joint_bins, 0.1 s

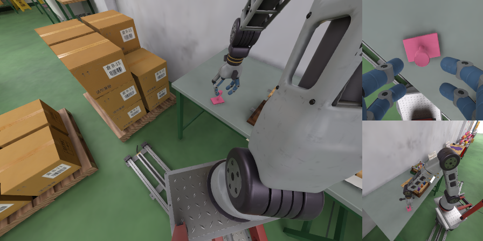R joints 17 19 125 0 36 79, 704 -129 97, 0 0 -100, -12 -99 0, 44, tips 19 -30 147, 18 30 147, -18 30 147, -18 -30 147. Torso joints 381. Base. Camera 292 175 519, 54 -12 -83, -21 -98 0

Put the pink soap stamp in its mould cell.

128 130 129 128 125 128 80 128 130 128 128 126 128 128 126 128 128 130 128 128 128 128 128
